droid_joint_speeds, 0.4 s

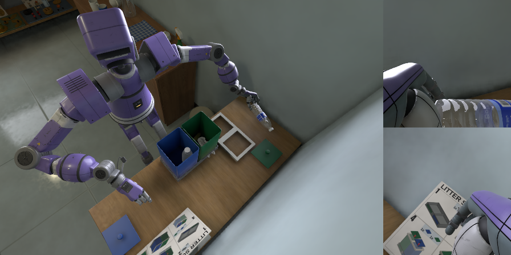R joints 12 72 -21 131 -164 38 -125, 439 -241 241, 41 11 -91, 87 23 43, 27, tips 15 18 124, 15 76 125, 6 43 74, -10 40 66. L joints 66 76 -118 63 134 25 53, 393 665 78, 70 -14 -70, -19 -98 0, 32, tips 14 -15 124, 14 -78 125, 6 -45 63, -10 -43 56. Torso joints 517. Base. Camera 663 -183 1145, -35 33 -88, 66 75 2

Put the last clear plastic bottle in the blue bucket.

[-0.01, 0.01, 0.02, 0.01, -0.01, 0.00, 0.01, 0.71, 0.000, 0.000, 0.000, 0.000, 0.000, 0.000, 0.000, 0.000, 0.000, 0.000, 0.000, 0.000, 0.28, -0.10, -0.04, 0.17, -0.44, 0.04, 0.06, 0.83, 0.000, 0.000, 0.000, 0.000, 0.000, 0.000, 0.000, 0.000, 0.000, 0.000, 0.000, 0.000, -0.002, 0.000, 0.000, 0.000]
